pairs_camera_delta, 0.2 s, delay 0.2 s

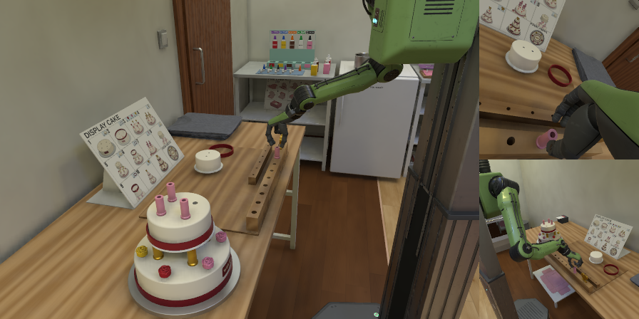R 145 -64 1382, 3 90 44, -75 -27 60, 29, tips 15 25 124, 23 68 126, 7 69 125, -10 40 66. Base. Camera 676, -3 -90 -44

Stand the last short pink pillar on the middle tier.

position x=+0 y=+22 z=+11 rotation rx=-0.1 ry=-3.0 rz=-1.3 grip=-15 thumb thumb_x=+0 thumb_y=+7 thumb_z=+0 index index_x=+0 index_y=-9 index_z=+0 middle middle_x=+0 middle_y=-8 middle_z=+0 ring ring_x=+0 ring_y=+0 ring_z=+0 | base forward=+0 left=+0 turn_left=+0.0
